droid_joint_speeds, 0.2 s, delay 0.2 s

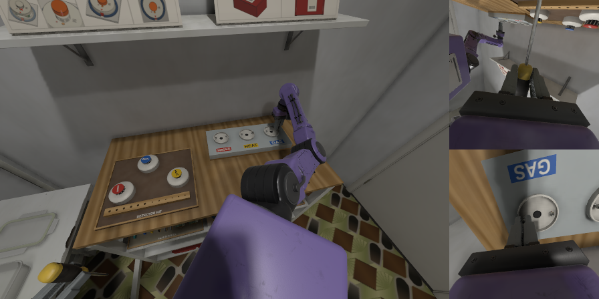R joints 138 125 76 65 -80 -128 37, 123 -799 81, 0 0 -100, 79 62 0, 8. L joints 79 74 76 122 14 -47 -103, 396 81 194, 0 -100 -6, 100 0 0, 28. Torso joints 804. Base. Head -62 49. Camera 86 -69 647, 30 -58 -76, -89 -46 0

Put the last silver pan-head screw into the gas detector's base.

[0.00, 0.01, -0.03, 0.00, -0.02, 0.05, -0.02, 1.00, 0.00, 0.00, 0.00, 0.00, 0.00, -0.01, 0.00, 1.00, 0.000, 0.000, 0.000, 0.00, 0.00, 0.00]
